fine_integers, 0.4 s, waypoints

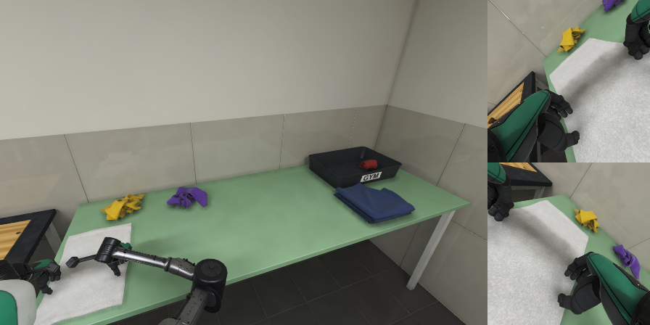R 595 -95 26, 2 1 -100, 100 8 2, 36, tips 15 21 125, 21 72 126, 4 73 125, -12 73 122, -28 75 109. L 593 113 28, 3 1 -100, -100 6 -3, 36, tips 15 -22 124, 21 -72 125, 4 -73 126, -13 -73 121, -28 -75 109. Base. Camera -125 -339 774, 84 -30 -45, -34 -94 1
59506,-9484,2612,21193,23038,348,3624,1506,2127,12455,2086,7224,12551,355,7277,12525,-1208,7335,12195,-2767,7522,10913,59276,11277,2843,-21329,22721,-259,3571,1489,-2158,12432,2068,-7194,12517,408,-7264,12565,-1280,-7281,12130,-2773,-7469,10950,0,0,0

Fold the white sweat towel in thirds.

59474,-9471,1377,21194,23044,339,3655,1497,2099,12458,2088,7218,12553,352,7282,12522,-1212,7352,12195,-2777,7511,10870,59319,11256,1643,-21329,22726,-252,3587,1510,-2170,12430,2066,-7254,12587,410,-7269,12561,-1277,-7335,12125,-2777,-7436,10944,-5,18,1
